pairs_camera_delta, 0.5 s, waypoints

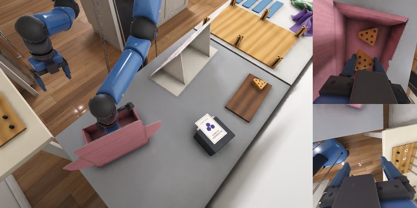R -408 -94 680, -15 59 80, -66 53 -52, 94. L -173 117 693, -6 49 87, -45 -79 41, 50. Base. Camera 748, 0 -46 -89

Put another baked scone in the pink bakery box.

L: position x=+3 y=+27 z=+47 rotation rx=-0.1 ry=+0.0 rz=+0.0 grip=-2 | base forward=+0 left=+0 turn_left=+0.0
